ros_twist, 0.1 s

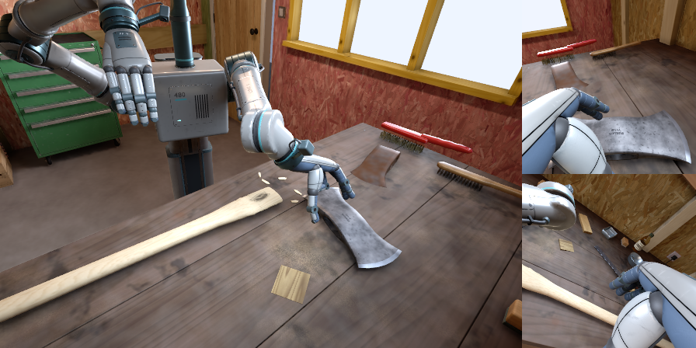R 515 -146 1222, 0 0 -100, 100 4 0, 93, tips 15 -8 122, 21 102 120, 4 103 123, -12 103 120, -28 100 99. L 719 182 1046, 49 17 -85, 32 -95 0, 93, tips 15 10 122, 24 -104 119, 6 -105 123, -9 -31 78, -18 -32 71. Camera 1084 -144 1437, -76 33 -57, 37 93 4

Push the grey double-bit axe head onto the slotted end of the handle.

right_twist: {linear: {x: 0.103, y: 0.062, z: -0.153}, angular: {x: 0.01, y: -0.01, z: 0.23}}
right_gripper: {position: 0.073}
right_thumb: {thumb_x: 0.001, thumb_y: 0.011, thumb_z: 0.002}
right_index: {index_x: 0.000, index_y: -0.018, index_z: 0.006}
right_middle: {middle_x: 0.000, middle_y: -0.021, middle_z: 0.001}
right_ring: {ring_x: 0.001, ring_y: -0.013, ring_z: 0.004}
right_little: {little_x: 0.000, little_y: 0.000, little_z: 0.000}
left_twist: {linear: {x: 0.000, y: 0.000, z: 0.000}, angular: {x: 0.00, y: 0.00, z: 0.00}}
left_gripper: {position: 0.093}
left_thumb: {thumb_x: 0.000, thumb_y: 0.000, thumb_z: 0.000}
left_index: {index_x: 0.000, index_y: 0.000, index_z: 0.000}
left_middle: {middle_x: 0.000, middle_y: 0.000, middle_z: 0.000}
left_ring: {ring_x: 0.000, ring_y: 0.000, ring_z: 0.000}
left_little: {little_x: 0.000, little_y: 0.000, little_z: 0.000}
